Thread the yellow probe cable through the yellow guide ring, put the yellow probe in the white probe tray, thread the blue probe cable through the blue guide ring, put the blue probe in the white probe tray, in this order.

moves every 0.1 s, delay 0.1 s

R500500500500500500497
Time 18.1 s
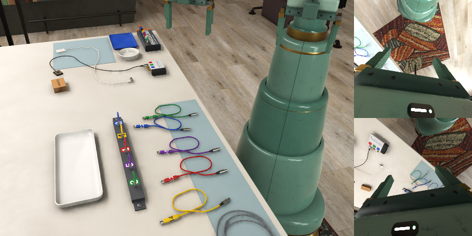C536 R508593490500600499592499461110e486507552 L579591455501600500592499461110e646537482

R500501496499501500500
R500502489499502500488
R499505477497505501500
R498509463495508501489
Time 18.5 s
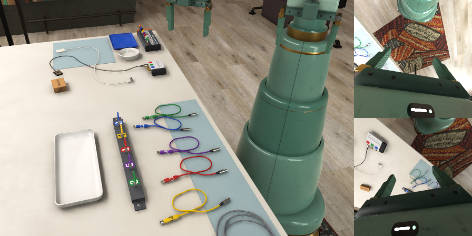C536 R508594487500600498591499459097e487508551 L579591455501600499592499461110e646537482

R498511453494509502500
R498512448493510502489
R498512447493511503500
R497512446493511503488
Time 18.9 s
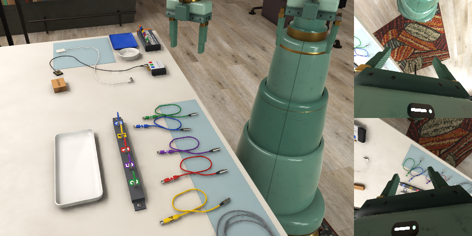C536 R506599467497599490585497447075e493516540 L579591454501600499592499461110e646537482

R497512447493510503500
R497512447493511503491
R498512448493511504500
R499511450493510504496
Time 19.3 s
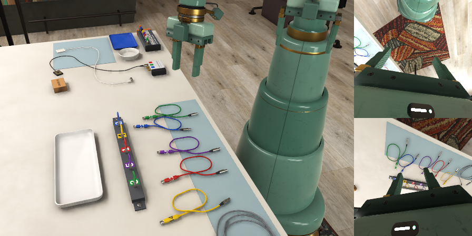C536 R505605444491598482575495434054e503522524 L579591455501600499592499461110e646537482

R499509460495507504500
R499505473496505503500
R499502486
hold
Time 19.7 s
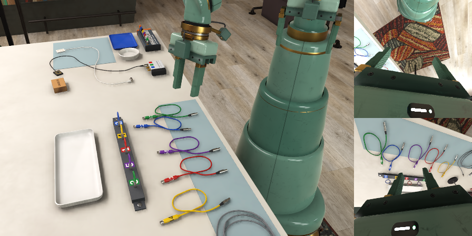C536 R505608429485596477569493428050e513523508 L579591454501600500592499461110e646537482

hold
R500500500
hold
hold
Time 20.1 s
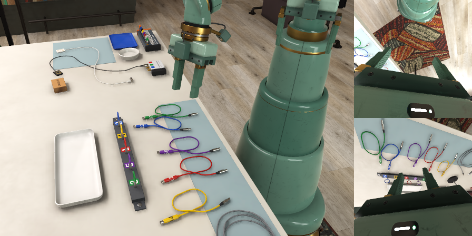C536 R504608429485596476569493428050e514523506 L579591455501600500592499461110e646537482

hold
R500499501 L500502501
Re495505503 L500506501e500506500
Re493509504 L501509500e500511500
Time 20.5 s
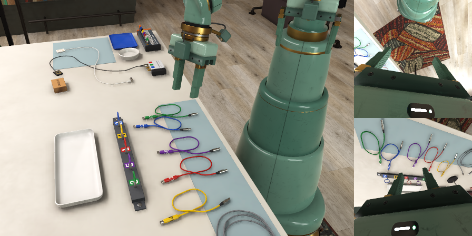C536 R504608429485596476569493428050e514523506 L579591455501600500592499461110e646537482

Re492513505 L501511500e500514501
R499499500500501500500e492513505 L500513500e500515500
R500499500e492515505 L500516500e500517500
Re492517506 L500518500e500519500
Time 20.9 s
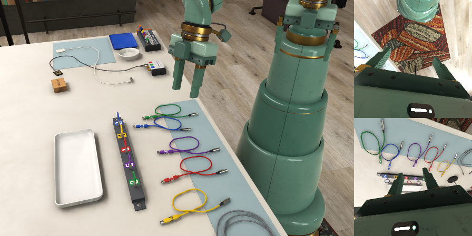C536 R504608429484596476568493427050e511527509 L579597455501600500592499461110e647542482

R500499500e492518506 L500519500e500520500
Re492518505 L500520500e500521500
Re492518504 L500521500e500521500
Re493518503 L500522501e500521500
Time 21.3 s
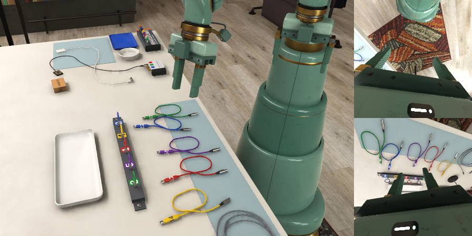C536 R504608429484596476568493427050e507535511 L579606454501600500592499461110e647550482

Re493517502 L500521501e500521500
R500500499e493518502 L500521500e500521500
Re493518501 L500520500e500522500
Re493518501 L500518500e500522500
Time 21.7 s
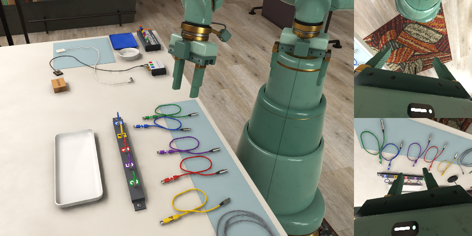C536 R504608429484596476568493427050e504542513 L579615455501600500592499461110e647559482

Re494516501 L500516500e500519500
Re495513500 L501515500e500516500
R500500500e496511500 L501512500e500513500
R500501500e498509500 L501510500e500510500
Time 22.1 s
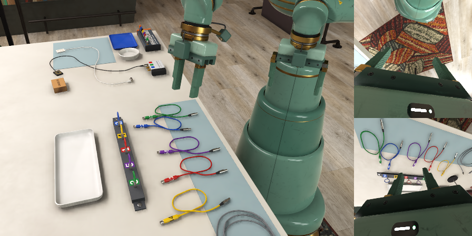C536 R504608429484596476568493427050e502549513 L579622454501600500592499461110e646568482

Re499506500 L500507501e500507500
L500504501e500504500
hold
hold
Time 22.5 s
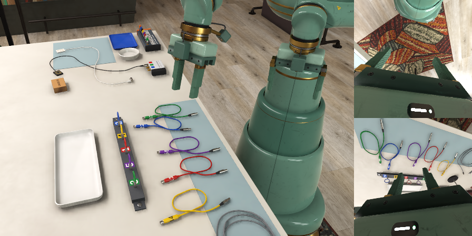C536 R504608429484596476568493427050e501552513 L579624455501600500592499461110e647571482

L500500500
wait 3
L500501500
L500502500
Re498503500 L500503500e500504500
L501505500e500507501
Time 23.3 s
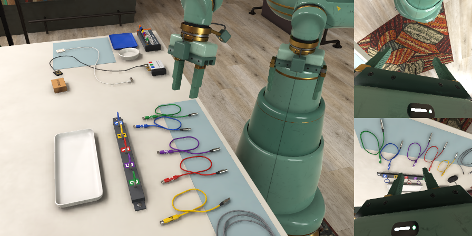C536 R504608429484596476568493427050e501552513 L579625454501600500592499461110e646571482

L501506501e500508501
R500498500e498506500 L500506501e500507500
Re498507500 L500508500e500508499
Re497508499 L500509500e500510499
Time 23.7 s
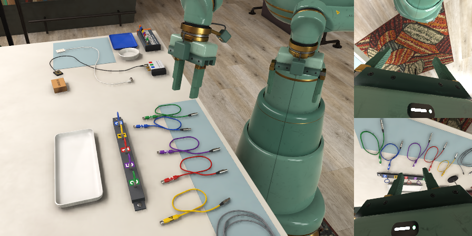C536 R504608429484596476568493427050e500554513 L579627455501600500592499461110e647574482

Re496508499 L500510500e500511500
Re496509499 L500511500e500512500
Re497510499 L500513500e500513500
Re496512498 L500514500e500514500
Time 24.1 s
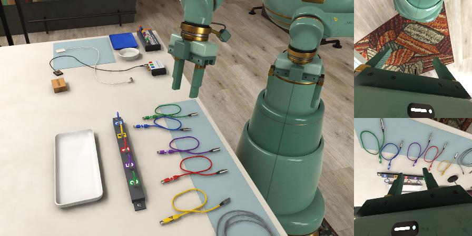C536 R504608429484596476568493427050e498558513 L579632455501600500592499461110e647579482

Re496512498 L500514500e500516500
R500499500e495513497 L500515501e500517500
Re495513497 L500516501e500518500
Re495514496 L501518500e500518500
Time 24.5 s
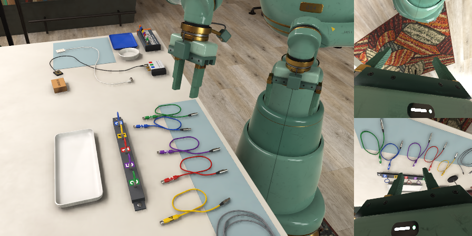C536 R504608429484596476568493427050e497563512 L579638455501600500592499461110e647585482

Re495514496 L501519500e500519500
Re494514495 L500519500e500520500
Re494515494 L500519501e500521499
Re494515494 L500520500e500522499
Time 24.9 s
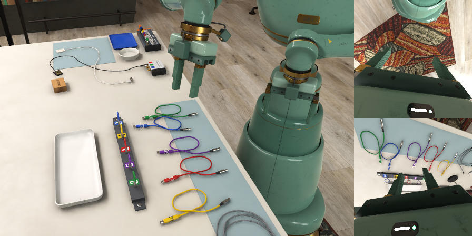C536 R504608429484596476568493427050e494569510 L580646455501600500592499461110e647593482

Re493515493 L500521500e500522499
R500499499e492514493 L500521500e500522499
Re492513492 L500522500e500522499
R500499499500500500500e492512492 L501523500e500522499
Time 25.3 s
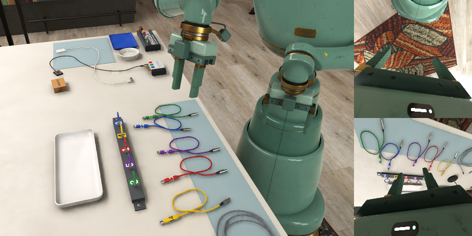C536 R504608429484596476568493427050e491575508 L579655455501600500592499461110e647603481

Re492512492 L501523500e501522499
Re491511492 L500523501e501522498
Re490510492 L500524501e500522498
Re490509491 L500523500e500522499
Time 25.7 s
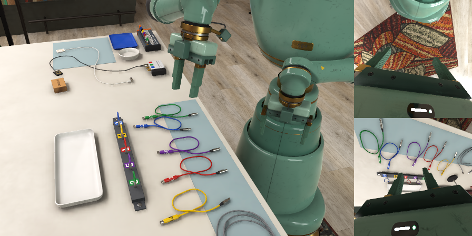C536 R504608429484596476568493427050e488581505 L579665455501600500592499461110e647612481

Re489508491 L501522500e500522499
Re488506491 L501521500e500522499
Re488505491 L500520500e500522499
R500499500500500500500e488504491 L500521501e500522499
